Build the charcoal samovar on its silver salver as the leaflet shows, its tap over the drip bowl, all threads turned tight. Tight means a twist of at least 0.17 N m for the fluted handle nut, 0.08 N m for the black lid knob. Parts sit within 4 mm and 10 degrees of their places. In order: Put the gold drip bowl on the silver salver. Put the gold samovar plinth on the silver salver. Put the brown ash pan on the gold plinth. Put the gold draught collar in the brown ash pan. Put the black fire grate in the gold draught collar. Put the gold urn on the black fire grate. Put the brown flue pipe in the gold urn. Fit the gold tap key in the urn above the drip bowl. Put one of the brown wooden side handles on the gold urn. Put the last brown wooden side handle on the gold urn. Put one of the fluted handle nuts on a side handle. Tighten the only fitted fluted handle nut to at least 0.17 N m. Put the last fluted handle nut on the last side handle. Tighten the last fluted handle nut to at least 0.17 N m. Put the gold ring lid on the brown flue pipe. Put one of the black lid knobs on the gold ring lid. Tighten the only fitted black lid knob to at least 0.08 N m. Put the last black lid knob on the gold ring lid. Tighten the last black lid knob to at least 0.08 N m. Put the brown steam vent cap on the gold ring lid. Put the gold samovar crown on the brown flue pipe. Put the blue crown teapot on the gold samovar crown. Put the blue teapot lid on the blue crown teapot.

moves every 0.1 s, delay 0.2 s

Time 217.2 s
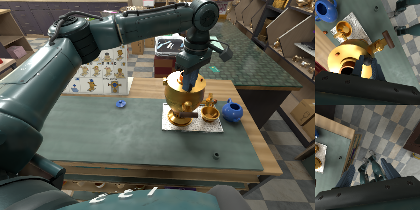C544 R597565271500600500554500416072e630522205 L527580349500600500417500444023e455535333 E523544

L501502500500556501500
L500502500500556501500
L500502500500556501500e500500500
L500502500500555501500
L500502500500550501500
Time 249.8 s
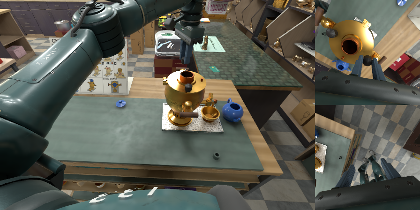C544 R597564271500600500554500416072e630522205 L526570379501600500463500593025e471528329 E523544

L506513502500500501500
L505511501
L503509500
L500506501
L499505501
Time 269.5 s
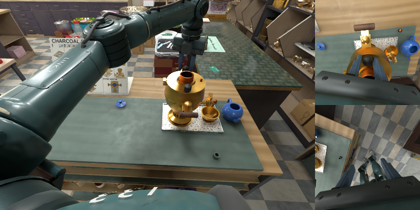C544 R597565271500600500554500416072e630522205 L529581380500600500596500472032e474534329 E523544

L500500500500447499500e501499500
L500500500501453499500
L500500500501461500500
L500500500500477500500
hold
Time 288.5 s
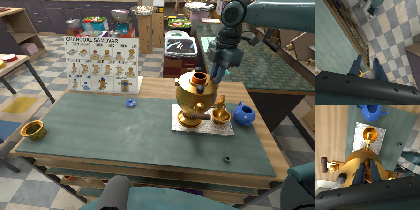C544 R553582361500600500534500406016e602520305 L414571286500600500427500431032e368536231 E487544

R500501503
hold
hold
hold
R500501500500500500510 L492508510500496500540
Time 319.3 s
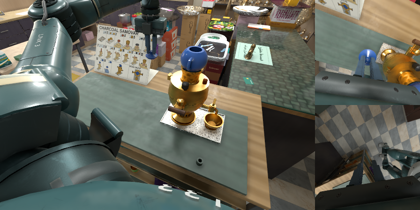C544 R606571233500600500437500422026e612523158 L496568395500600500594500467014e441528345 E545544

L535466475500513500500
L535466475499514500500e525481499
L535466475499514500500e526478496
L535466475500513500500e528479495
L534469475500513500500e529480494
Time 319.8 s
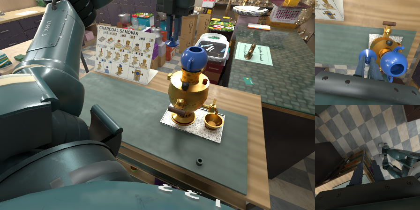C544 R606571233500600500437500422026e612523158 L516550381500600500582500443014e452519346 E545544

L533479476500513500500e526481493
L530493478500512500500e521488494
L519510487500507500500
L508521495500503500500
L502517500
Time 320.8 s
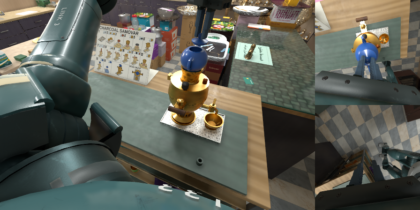C544 R606571233500600500437500422026e612523158 L534544368500600500565500424014e467511344 E545544

L491507492
L493507494
L498506498
L501505500
L501505501
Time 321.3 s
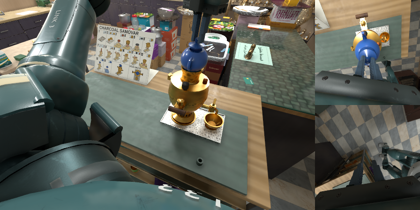C544 R606571233500600500437500422026e612523158 L532547365501600500565500424014e463513344 E545544

L500504500
L500504500
L500504500
L500503500
hold
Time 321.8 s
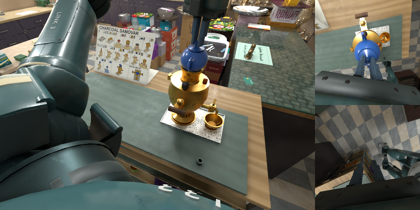C544 R606571233500600500437500422026e612523158 L532549365501600500565500424014e462514345 E545544

hold
L500501500500500500510
hold
hold
hold
L500498500
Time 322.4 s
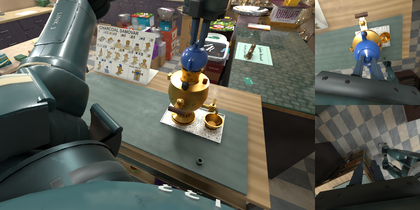C544 R606571233500600500437500422026e612523158 L532550365500600500565500424024e462514345 E545544

L500487500
L499477498
L492481490e494490496
L485491482e482495497
L478505474e472504500
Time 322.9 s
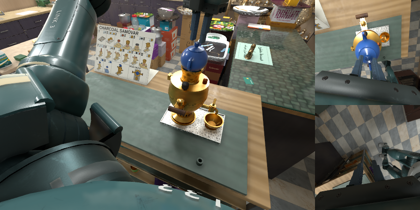C544 R606571233500600500437500422026e612523158 L532545365501600500565500424024e463512344 E545544

L473517469499500500500e466512501
L472522468e465513499
L472522467
L472522467
L473523468
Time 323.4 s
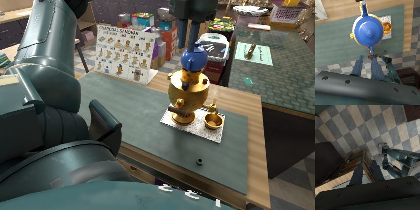C544 R606571233500600500437500422026e612523158 L519549351501600500565500424024e448515343 E545544

L476528472
L480533477
L488532485
L495526494
L498515498
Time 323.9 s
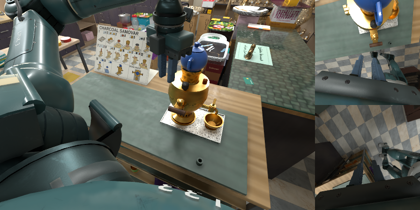C544 R606571233500600500437500422026e612523158 L506564335500600501565500424024e433525341 E545544

hold
hold
hold
hold
hold
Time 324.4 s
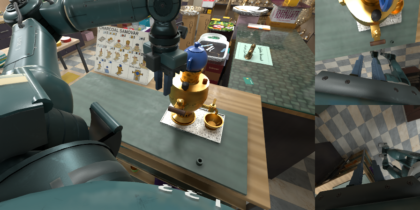C544 R606571233500600500437500422026e612523158 L504571333500600500566500425024e431528341 E545544

hold
hold
hold
hold
hold
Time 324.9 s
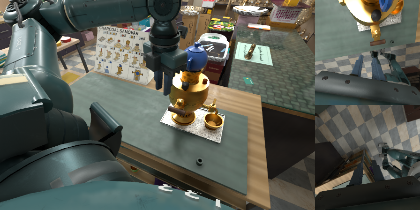C544 R606571233500600500437500422026e612523158 L504571333500600500566500424024e431528341 E545544

done
